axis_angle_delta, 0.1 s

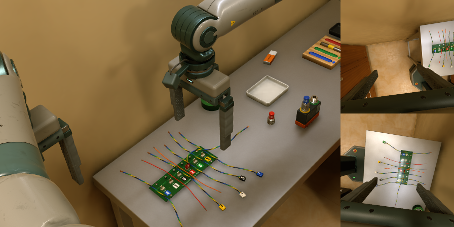R 549 87 151, 0 0 -100, 100 0 0, 128. L 558 462 257, 0 0 -100, 0 -100 0, 128. Camera 39 591 869, 57 -47 -68, -69 -71 -9

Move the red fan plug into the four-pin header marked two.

done
